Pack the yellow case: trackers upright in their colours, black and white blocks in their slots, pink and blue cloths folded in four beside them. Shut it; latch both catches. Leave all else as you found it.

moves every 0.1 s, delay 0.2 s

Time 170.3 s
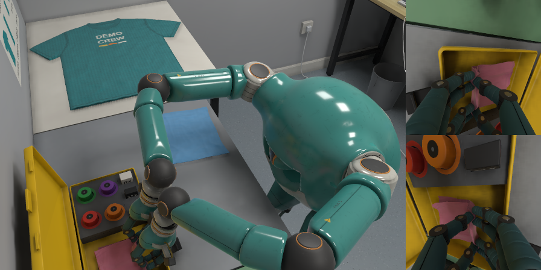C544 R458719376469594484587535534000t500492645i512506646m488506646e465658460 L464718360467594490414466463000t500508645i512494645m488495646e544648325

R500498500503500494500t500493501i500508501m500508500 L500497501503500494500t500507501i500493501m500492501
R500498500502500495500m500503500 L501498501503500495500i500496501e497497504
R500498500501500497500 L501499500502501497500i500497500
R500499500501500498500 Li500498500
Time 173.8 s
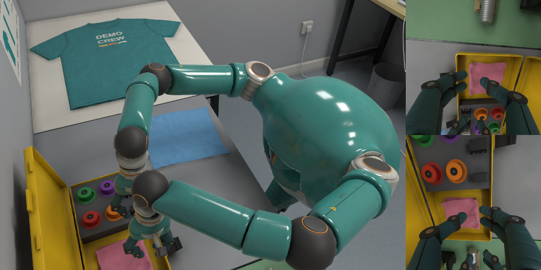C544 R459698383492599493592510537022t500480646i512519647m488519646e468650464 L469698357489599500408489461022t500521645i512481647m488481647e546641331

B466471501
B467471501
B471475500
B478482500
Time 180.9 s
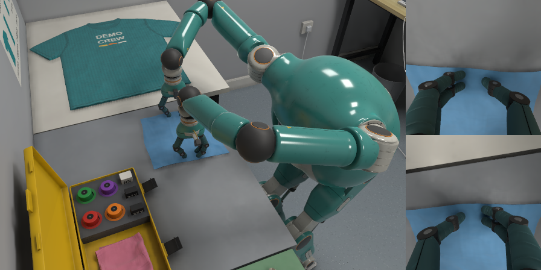C544 R475724510500600500596500529027t500477646i512521646m488521646e507648576 L491724459500600500404500471027t500523645i512478646m488478647e531649397

Rt500505500i500495500m500494500 Lt500495500i500504500m500505500
Rt500505500i500495500m500494500 Lt500495500i500504500m500505500
Rt500505500m500495500 Lt500495500i500504500m500505500
Rt500506500i500495500m500495500 Lt500495500i500504500m500505500
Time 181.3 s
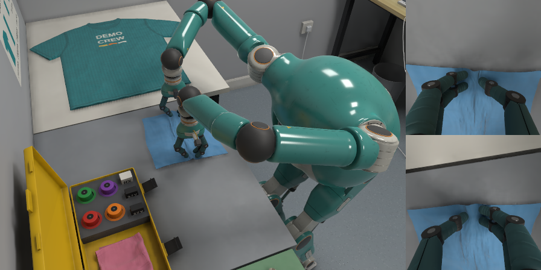C544 R475723510500600500596500529015t500483646i512516646m488515647e508648576 L491724459500600500404500471015t500516645i512484646m488485646e531649397

Rt500506500i500495500m500494500 Lt500495500i500504500m500505500
Rt500506500i500495500m500494500 Lt500495500i500504500m500505500
Rt500506500i500495500m500494500 Lt500495500i500504500m500505500
Rt500506500i500495500m500494500 Lt500495500i500504500m500505500
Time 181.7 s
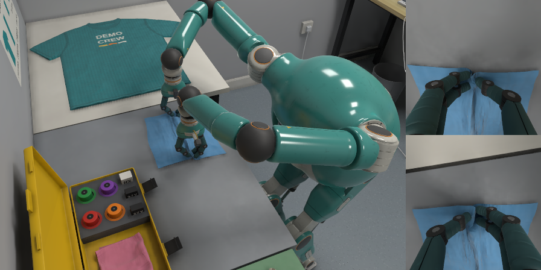C544 R475723510500600500596500529003t500490646i512511646m488510647e508648576 L491724459500600500404500471004t500510645i512488646m488490647e531649397

Rt500505500i500495500m500494500 Lt500495500i500504500m500505500
Rt500506500i500495500m500494500 Lt500495500i500504501m500506500
Rt500501499i500494500m500494499 Lt500499499i500504500m500502499
Ri500493500 Li500506500
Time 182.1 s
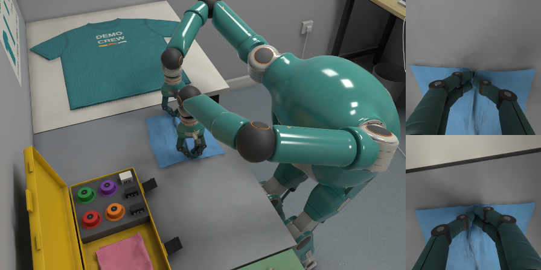C544 R475723510500600500596500529000t500494647i512507647m488505648e508648576 L491723459500600500404500471000t500508647i512492647m488492648e531649397

Rt500507497i500496498m500494497 Li500507500
Rt500514494i500493495m500490495
Rt500519491i500489494m500487493 Lt500495498i500503499m500504499
Rt500519490i500487493m500486493 Lt500487495i500507496m500509497
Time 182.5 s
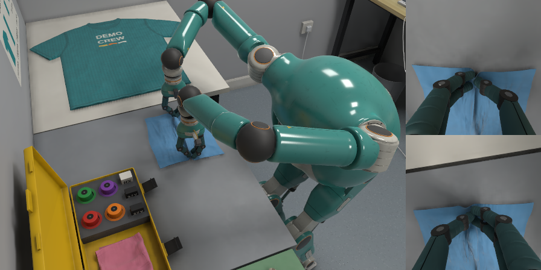C544 R475723510500600500596500529000t500496646i512504647m488502647e508648576 L491723459500600500404500471000t500510646i512496648m488493647e531649397

Lt500481491i500512493m500513494
Lt500481490i500513493m500513494
Ri500490495
hold
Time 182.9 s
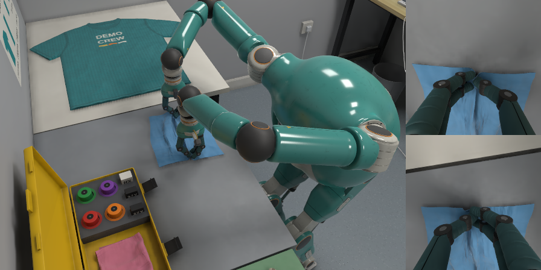C544 R475724510500600500596500529000t500500644i512502645m488501646e508648576 L491723459500600500404500471000t500508646i512496647m488494647e531649398

hold
R500501500 L500501500
R500499500 L500499500
R500496500 L500496500
R500493500 L500493500m500513494
R500490500 L499490500
R500488500 L499488501
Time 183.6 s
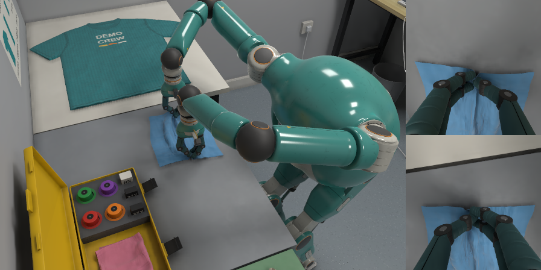C544 R475722510500600500596500529000t500500644i512501645m488501646e508648576 L491722459500600500404500471000t500507645i512496647m488495646e531648398

R500489500 L500489501
R500492499 L500491500
R500494499 L499494500
R500496499t500494502i500503502m500504501 L499496500
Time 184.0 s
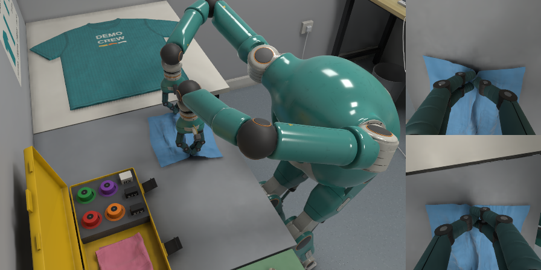C544 R475718510500600500596500529000t500501644i512501645m488500646e509647576 L491718460500600500404500471000t500507645i512496647m488495646e532646398

R500498500
Ri500503501
Rt500496501
Rt500495501m500503501
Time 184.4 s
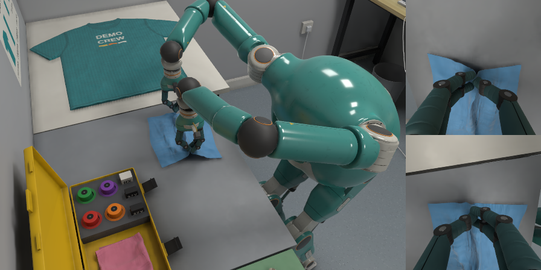C544 R475716510500600500596500529000t500499644i512503646m488501646e509647576 L491716460500600500404500471000t500507645i512496647m488495646e532646398

Ri500503501m500504501
Rt500496501
Ri500502501m500503501
Rt500497501
Rt500496501m500504501
Ri500503501
Rt500496501
Rt500497500m500504501
Rt500496500i500503501
R496501498t500491501i500508501m500509502
R491502496500501500500t500481502i500518502m500519503
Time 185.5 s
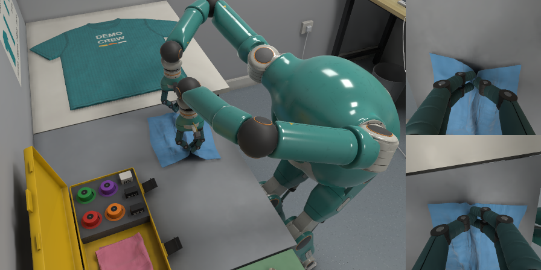C544 R475716510500600500596500529000t500498642i512502645m488501645e509647576 L491716460500600500404500471000t500507645i512496647m488495646e532646398

R489502495t500474503i500519502m500522503
R488502495500501500500i500518501m500520501
R487502495500501500500t500490501m500512500
R487502494500501500500t500498500i500506500m500506499
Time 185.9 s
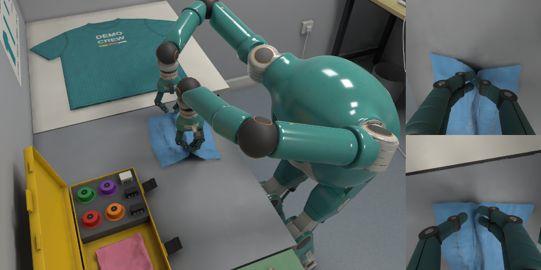C544 R471717508500600500596500528029t500474645i512520647m488521648e505649574 L491716460500600500404500471000t500507645i512496647m488495646e532646398

R487503494m500501499
R487503495500501500500t500501500i500500499
R490503496t500501500m500499500
R494504497500501501500t500501500i500499500
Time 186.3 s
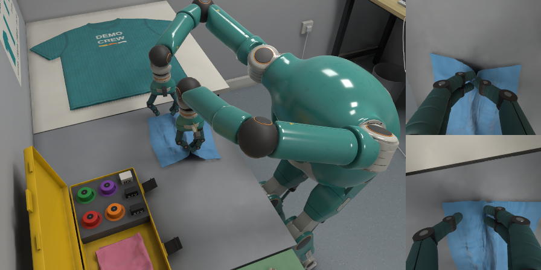C544 R465718505501600500596499526037t500472645i512526647m488526647e500651571 L491716460500600500404500471000t500507645i512496647m488495646e532646398

R498506499m500499500
R499507500t500501500
R500507500t500502501i500499500m500499500
R500506500
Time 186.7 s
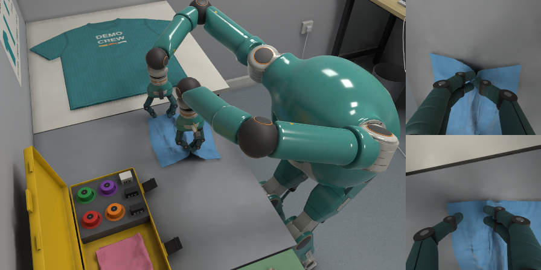C544 R464721504500600500597500526035t500473645i512525647m488526647e499651570 L491716460500600500404500471000t500507645i512496647m488495646e532646398

R500506500
R500506500
R498504499
R495502499
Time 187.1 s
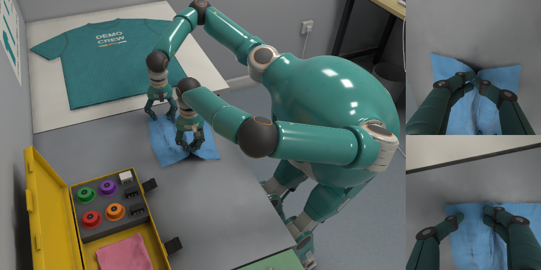C544 R464723504500600500597500526033t500475646i512525647m488525647e499652570 L491716460500600500404500471000t500507645i512496647m488495646e532646398

R493502499
R492502498m500499500
R492502498e496499495
R492502498
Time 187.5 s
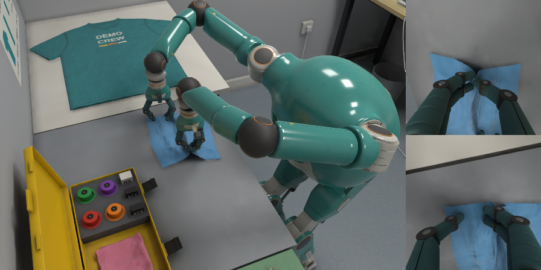C544 R461723504500600500597500525033t500475646i512525647m488525647e497653569 L491716460500600500404500471000t500507645i512496647m488495646e532646398

R492502498
R492501499
R494498499
R497495499
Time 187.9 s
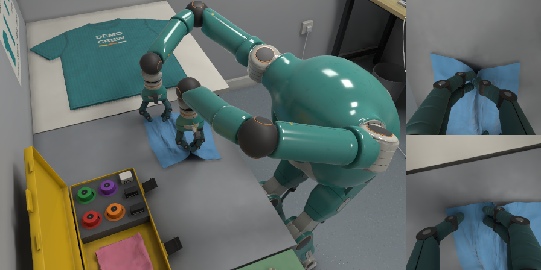C544 R458723503500600500597500525033t500475646i512525647m488524647e496653567 L491716460500600500404500471000t500507645i512496647m488495646e532646398

R499490500
R501488501
R507490502
R514494503
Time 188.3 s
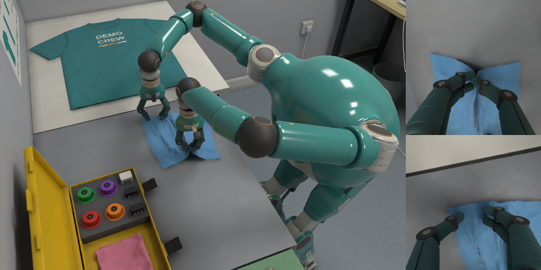C544 R457720503500600500597500526033t500475646i512525647m488524647e496652567 L491716460500600500404500471000t500507645i512496647m488495646e532646398

R519496504
R521498505
R521498506
R520498506
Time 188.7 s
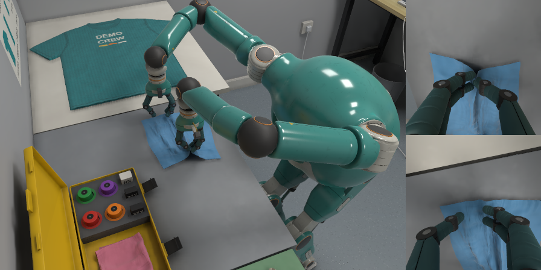C544 R465718505499600500597501526033t500475646i512525647m488524647e500650571 L491716460500600500404500471000t500507645i512496647m488495646e532646398

R519498505
R518498505
R511499503
R504500501
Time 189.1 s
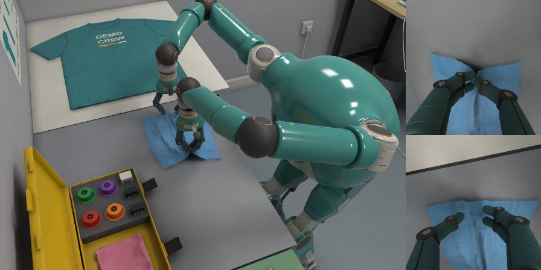C544 R473717507499600500597501526033t500475646i512525647m488524647e506649575 L491716460500600500404500471000t500507645i512496647m488495646e532646398

hold
hold
R500504500
R501507499
R501509499
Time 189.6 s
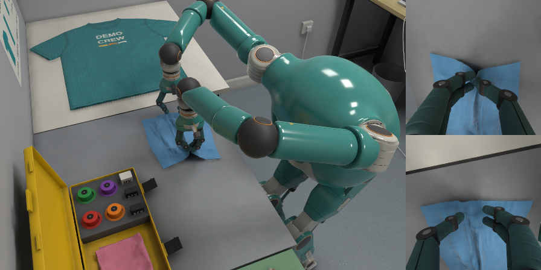C544 R474717507499600500597500526033t500475646i512525647m488524647e506648575 L491716460500600500404500471000t500507645i512496647m488495646e532646398

R501510499
R501509500
R501507500
R500505500
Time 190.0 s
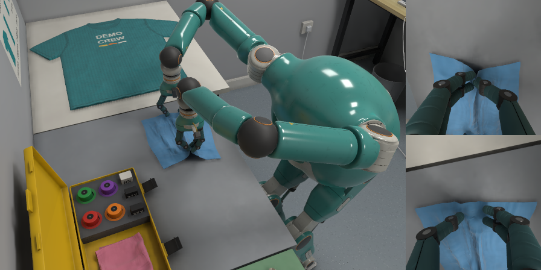C544 R475721507500600500597500526033t500475646i512525647m488524647e505649575 L491716460500600500404500471000t500507645i512496647m488495646e532646398

R500504500
R500504500
R500503500
Rm500501500
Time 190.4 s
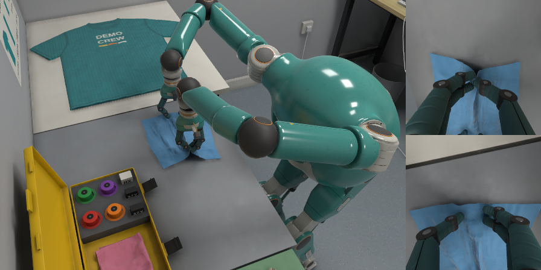C544 R475723507500600500597500526032t500475646i512525647m488524647e505649575 L491716460500600500404500471000t500507645i512496647m488495646e532646398

hold
R499502500
hold
Rt500505499i500496500m500496500
Rt500506499
Ri500496500m500495500
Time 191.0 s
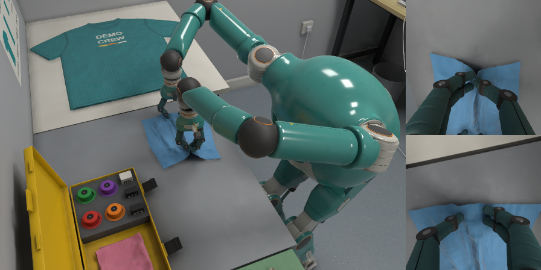C544 R475723507500600500597500526031t500476646i512524646m488524646e505649574 L491716460500600500404500471000t500507645i512496647m488495646e532646398

Rt500504500i500496500m500495500
Rt500504500i500496500m500496500
Rt500504500m500496500
Rt500504501i500497501m500496501
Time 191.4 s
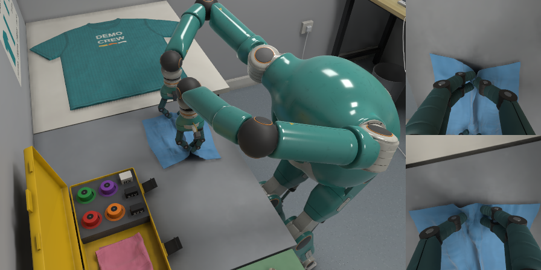C544 R475724507500600500597500526019t500482645i512519646m488518646e505649574 L491716460500600500404500471000t500507645i512496647m488495646e532646398

Rt500504501i500497501m500496501
Rt500504500i500496500m500496500
Rt500506500i500496500m500495500
Rt500506500i500496500m500495500
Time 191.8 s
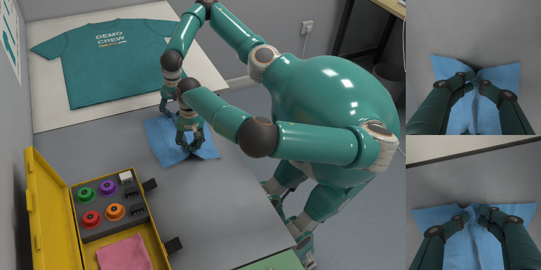C544 R475723507500600500597500526010t500487646i512515646m488513647e505649574 L491716460500600500404500471000t500507645i512496647m488495646e532646398

Rt500505500i500496500m500495500
Rt500505500i500496500m500495500
Rt500506500i500496501m500495500
Ri500496501m500494500
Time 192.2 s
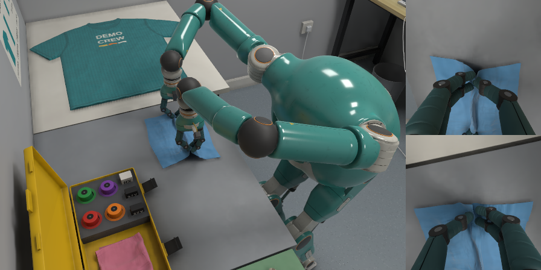C544 R475723507500600500597500526000t500492646i512510646m488509647e505649575 L491716460500600500404500471000t500507645i512496647m488495646e532646398

Rt500501499i500495500m500493499
Ri500494500m500498499
Ri500493500
Ri500494499
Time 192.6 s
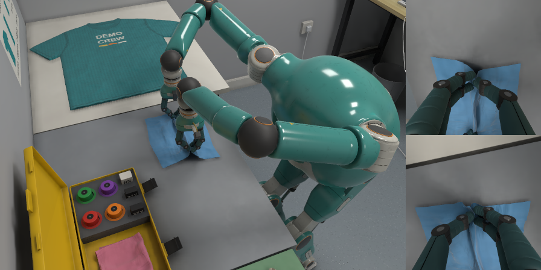C544 R475723507500600500597500526000t500492646i512507647m488506648e505649575 L491716460500600500404500471000t500507645i512496647m488495646e532646398

Rt500509496i500495497m500493497
Rt500516492i500490494m500487494
Rt500522488i500486492m500483492
Rt500521489
hold
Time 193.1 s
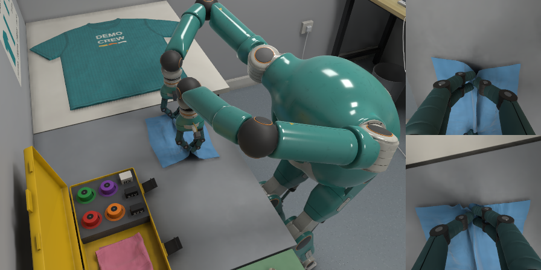C544 R475723507500600500597500526000t500493646i512505647m488505646e505649574 L491716460500600500404500471000t500507645i512496647m488495646e532646398

hold
R500501500
R500500500 L500499500
R500497500
R500493500 L500498500
R500491500 L500498500
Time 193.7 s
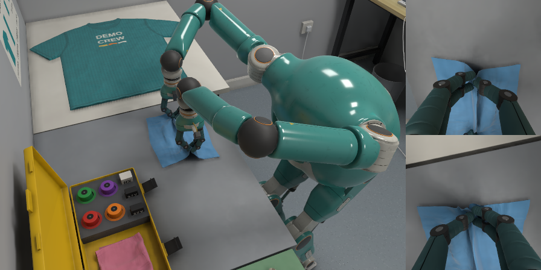C544 R475723507500600500597500526000t500494646i512505646m488505646e505649575 L491716460500600500404500471000t500507645i512496647m488495646e532645398

R500490501 L500497500
R500489500 L500497500
R500488500 L500496500
R500488500500499499500 L500494500
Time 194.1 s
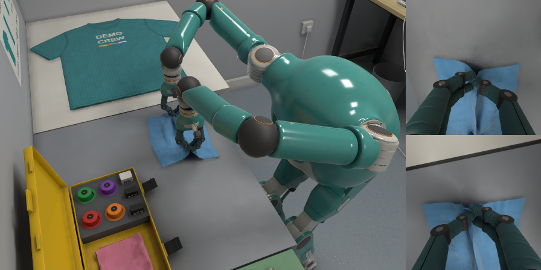C544 R475719507500600500597500526000t500494645i512505646m488505646e506648575 L491715460500600500404500471000t500507645i512496647m488495646e532645398

R500487500 L501492500500499500500
R500486500500499500500 L501490499
R501486500500499500500 L502489499500499500500
R501485499500498500500 L502487499
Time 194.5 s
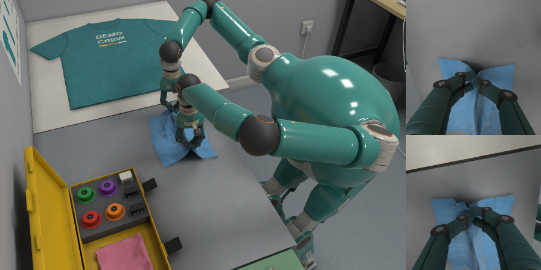C544 R475713507500600500596500527000t500494645i512505646m488505646e507648575 L491712460500600500404500470000t500507645i512496647m488495646e533643398

R501484499 L503486499
R502484498500499500500 L503485498500499500500
R503483498500498500500 L504485497
R504483497 L505484497500499500500
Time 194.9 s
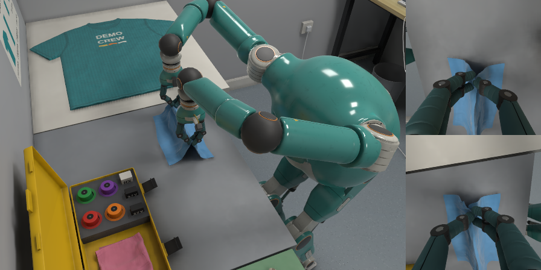C544 R476707507500600500596500529000t500494645i512505646m488505646e507647575 L492706459500600500405500470000t500507645i512496647m488495646e534640397

R504483497500499500500 L505484497
R503485497500499500500 L505486497
R503488497500498500500 L504487497500499500500
R502492498 L503491498
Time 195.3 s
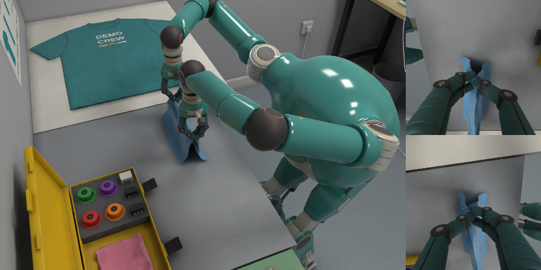C544 R477699506500600500595500531000t500494645i512505646m488505646e506647575 L494699458500600500405500469000t500507645i512496647m488495646e536636395

R501494499 L502494499
Le502495501
hold
hold
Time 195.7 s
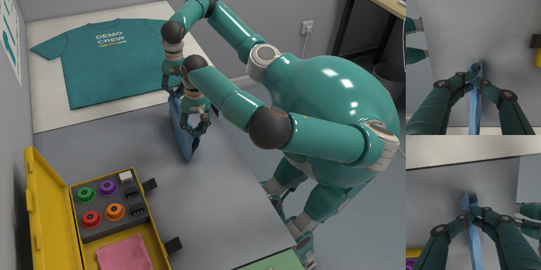C544 R478696505500600500595500532000t500494645i512505646m488505646e506647574 L495696457500600500405500468000t500507645i512496647m488495646e537634394

hold
hold
hold
hold
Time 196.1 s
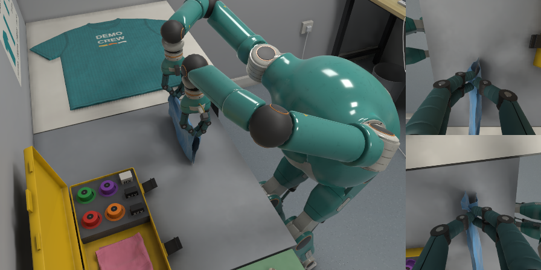C544 R478696505500600500595500532000t500494645i512505646m488505646e506647574 L495696457500600500405500468000t500507645i512496647m488495646e537634394

hold
hold
hold
hold
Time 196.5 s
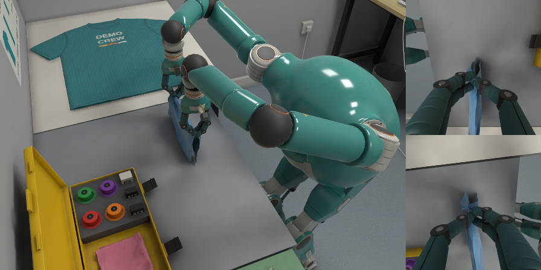C544 R478696505500600500595500532000t500494645i512505646m488505646e506647574 L495696457500600500405500468000t500507645i512496647m488495646e537634394

hold
hold
hold
hold
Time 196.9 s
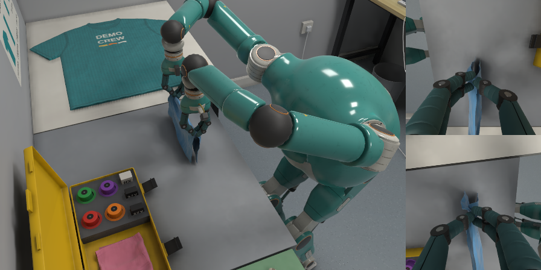C544 R478696505500600500595500532000t500494645i512505646m488505646e506647574 L495696457500600500405500468000t500507645i512496647m488495646e537634394

hold
hold
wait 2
R502498498 L501499498
R504497496 L503497496
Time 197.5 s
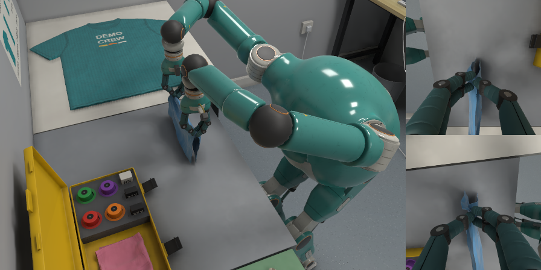C544 R478696505500600500595500532000t500494645i512505646m488505646e506647574 L495696457500600500405500468000t500507645i512496647m488495646e537634394

R506495492500499500500 L507494492500499500500
R509493489500498500500 L510493489
R512491486 L512492486500498500500
R514491483500499499500 L514491484
